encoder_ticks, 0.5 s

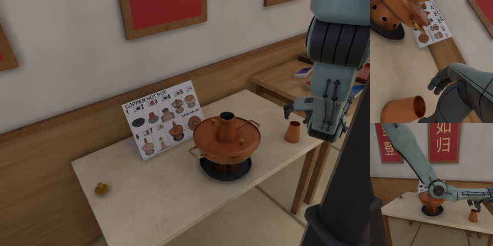R joints 54 26 62 51 -79 -112, 557 -380 135, 37 -14 -92, 69 70 17, 68, tips 19 12 149, 31 99 150, 8 99 150, -13 48 79. Torso joints 740. Base. Camera -330 457 911, 79 -22 -57, -31 -95 -6
2668,2339,2753,2625,1149,773,68,19,12,149,31,99,150,8,99,150,-13,48,79,740,0,0,2048

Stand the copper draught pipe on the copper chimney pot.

2668,2360,2626,2645,1215,688,68,19,13,149,31,99,150,8,100,150,-13,48,80,740,0,0,2048
